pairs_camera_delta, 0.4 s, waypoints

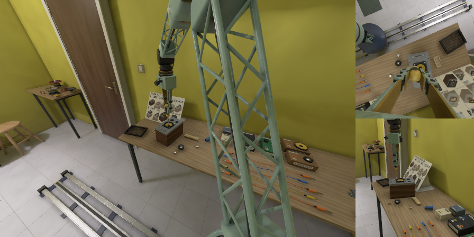R -72 -70 864, 0 84 54, -55 -45 70, 31. Base. Head -24 32. Camera 722, 0 -84 -54

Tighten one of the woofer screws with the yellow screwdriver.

position x=+0 y=+6 z=+3 rotation rx=+0.0 ry=-2.1 rz=-1.3 grip=-9 | base forward=+0 left=+0 turn_left=+0.0
